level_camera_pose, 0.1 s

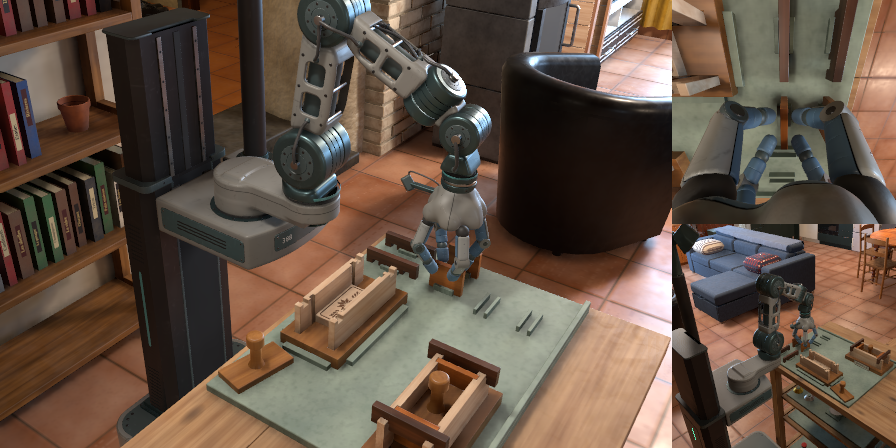R 220 730 1085, 0 100 0, 98 0 18, 37, tips 0 -28 157, 28 0 157, 0 28 158, -28 0 157. Base. Camera 803, 1 51 86, 100 -2 0
R555682521500600500598500518037t500500500i500500500m500500500r500500500 B500500500

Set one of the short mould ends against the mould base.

R555683521500600500598500518037m500500499r500500499
